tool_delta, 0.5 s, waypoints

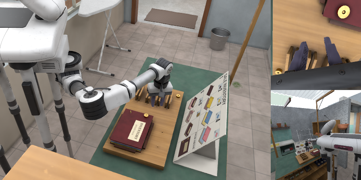R 153 807 850, -1 100 0, -98 -1 -19, 34. Camera 916, 4 65 76, 100 -6 0

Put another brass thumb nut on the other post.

R432402500500501372500
